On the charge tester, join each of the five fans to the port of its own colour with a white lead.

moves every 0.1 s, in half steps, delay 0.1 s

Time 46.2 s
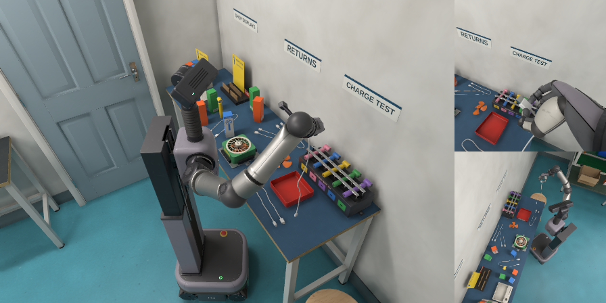C543 R549675451480584551593500537005t515526591i515550592m505538553r492536547e487692403

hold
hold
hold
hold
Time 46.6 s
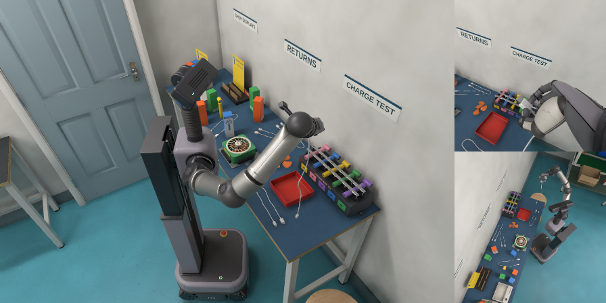C543 R549675451480584551593500537005t515526591i515550592m505538553r492536547e487692403

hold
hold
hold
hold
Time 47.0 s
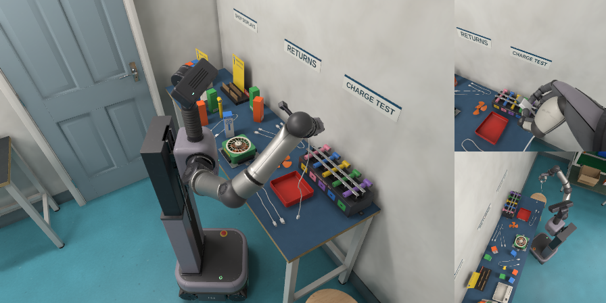C543 R549675451480584551593500537005t515526591i515550592m505538553r492536547e487692403

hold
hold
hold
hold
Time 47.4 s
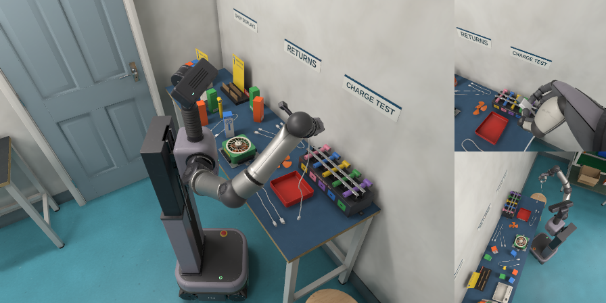C543 R549675451480584551593500537005t515526591i515550592m505538553r492536547e487692403

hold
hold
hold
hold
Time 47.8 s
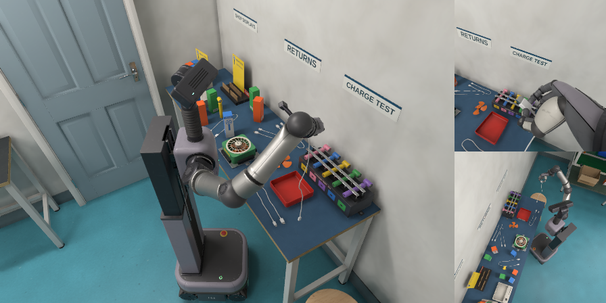C543 R549675451480584551593500537005t515526591i515550592m505538553r492536547e487692403

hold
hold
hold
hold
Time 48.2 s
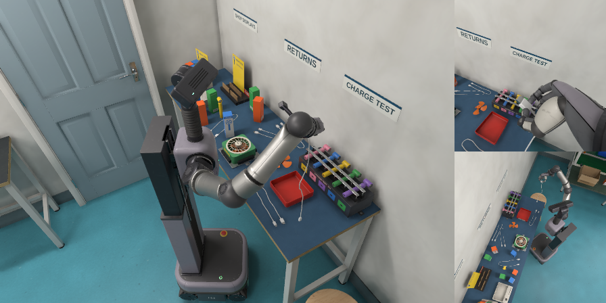C543 R549675451480584551593500537005t515526591i515550592m505538553r492536547e487692403

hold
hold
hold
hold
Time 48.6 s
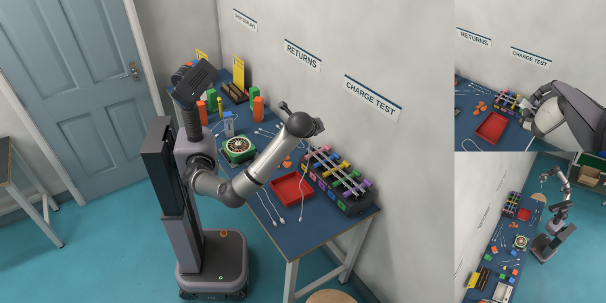C543 R549675451480584551593500537005t515526591i515550592m505538553r492536547e487692403

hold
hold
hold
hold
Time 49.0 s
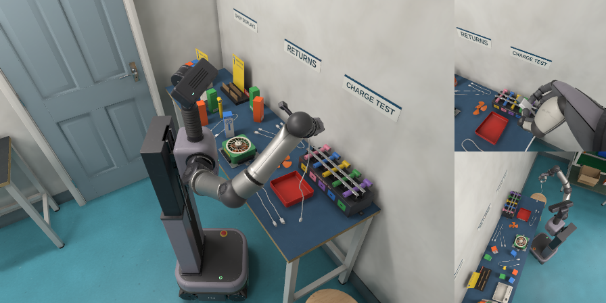C543 R549675451480584551593500537005t515526591i515550592m505538553r492536547e487692403

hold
R501524502
R501548502
R502570499
